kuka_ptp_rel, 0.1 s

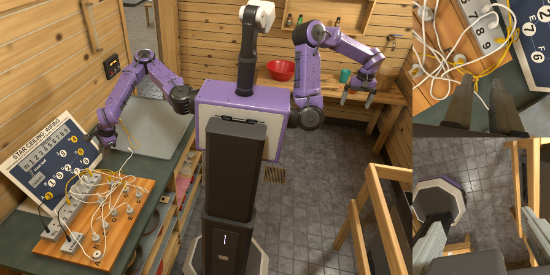R joints 156 -15 -54 116 52 -76 -43, 348 -472 361, 0 0 -100, 0 -100 0, 94. L joints 110 46 -96 134 -101 86 -66, -89 567 209, -3 30 -95, 58 78 22, 23. Torso joints 838. Base. Camera -877 -84 1023, 76 19 -62, 24 -97 1

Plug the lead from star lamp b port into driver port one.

R: PTP_REL {A1 0.04, A2 -0.06, A3 0.00, A4 0.06, A5 0.00, A6 -0.01, A7 0.00}
L: PTP_REL {A1 -0.78, A2 -2.69, A3 2.61, A4 -1.15, A5 -1.53, A6 0.05, A7 7.37}
